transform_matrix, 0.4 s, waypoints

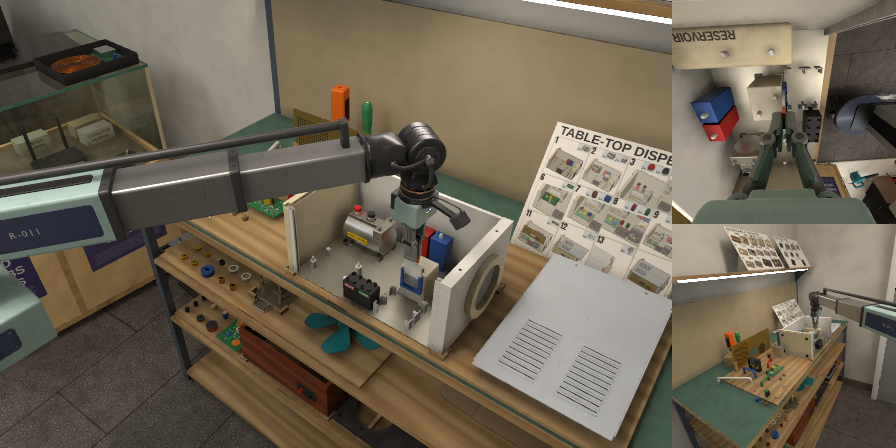R 685 -510 146, 0 0 -100, -100 0 0, 3. Base. Camera -33 -926 829, 61 52 -60, 63 -77 -2
matrix: -0.005 -1.000 0.000 0.685 -1.000 0.005 0.001 -0.510 -0.001 0.000 -1.000 0.146; gripper: 0.003
base: 0.000 0.000 0.000

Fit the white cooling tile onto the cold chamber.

matrix: -0.005 -1.000 0.001 0.684 -1.000 0.005 0.001 -0.510 -0.001 -0.001 -1.000 0.134; gripper: 0.000
